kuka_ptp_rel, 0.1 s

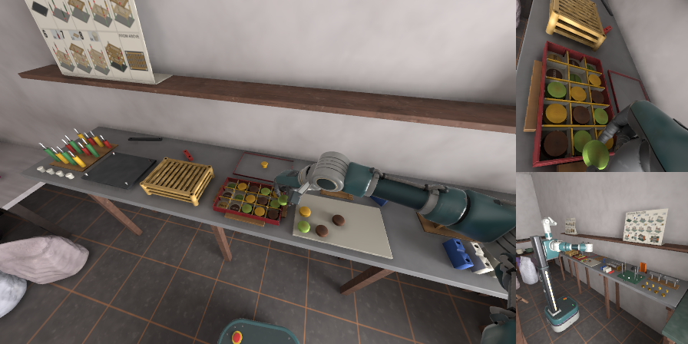R joints 81 48 -90 117 67 -53 24, 485 -25 62, -1 0 -100, 64 77 -1, 18, tips 15 24 124, 15 69 125, 7 45 66, -10 41 58, -21 41 53. Torso joints 640. Base. Head 9 46. Camera 133 8 543, 69 11 -72, 15 -99 0

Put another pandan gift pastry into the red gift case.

PTP_REL {A1 0.74, A2 -4.03, A3 -0.61, A4 -2.01, A5 -0.40, A6 -0.17, A7 1.18}
GRIP(3.3)
